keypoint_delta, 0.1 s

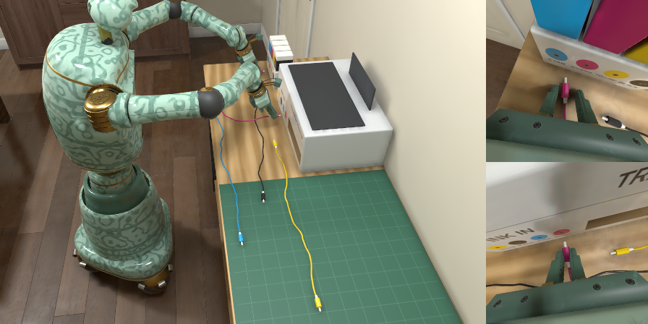R 117 1036 1341, 49 87 6, 12 0 -99, 12. L 69 1076 1711, 48 87 11, 22 0 -98, 32. Base. Camera 1935, 0 69 72, 100 0 0

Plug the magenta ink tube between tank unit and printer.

R500500500501500488498500512 L503502496503500513492500510 B500500500
